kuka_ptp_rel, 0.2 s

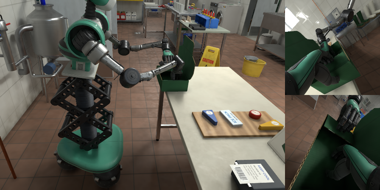R joints 56 16 -40 70 65 -76 -48, 580 -33 797, 1 -1 -100, 23 97 0, 50, tips 15 14 124, 21 79 125, 4 80 125, -13 80 122, -28 81 109. L joints 48 23 -18 69 91 -90 -75, 555 121 854, -1 -42 -91, 0 91 -42, 56, tips 15 -11 124, 21 -82 126, 5 -82 125, -12 -83 122, -27 -85 109. Torso joints 216. Base. Camera 249 -1264 1402, 9 87 -49, 100 -8 3

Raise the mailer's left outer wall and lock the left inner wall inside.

R: GRIP(47.6)
L: PTP_REL {A1 1.86, A2 0.46, A3 -4.08, A4 2.21, A5 -5.48, A6 0.19, A7 3.82}
L: GRIP(55.7)
